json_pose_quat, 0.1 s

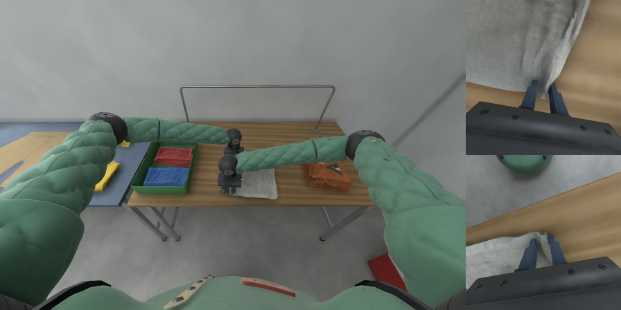R 566 10 17, 0 -5 -100, 10 99 -5, 24. L 751 -10 17, 0 -4 -100, 10 99 -4, 24. Base. Head 0 46. Camera 144 1 731, 69 0 -73, 0 -100 0
{"right": {"position": [0.566, 0.010, 0.017], "rotation": [0.001, 0.048, 0.999, -0.024], "gripper": 0.024}, "left": {"position": [0.751, -0.010, 0.017], "rotation": [0.000, 0.049, 0.999, -0.022], "gripper": 0.024}, "base": [0.000, 0.000, 0.000], "head": [0.000, 0.803]}

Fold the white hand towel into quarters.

{"right": {"position": [0.566, 0.007, 0.014], "rotation": [0.003, 0.049, 0.999, -0.021], "gripper": 0.022}, "left": {"position": [0.751, -0.011, 0.012], "rotation": [-0.001, 0.049, 0.999, -0.021], "gripper": 0.021}}
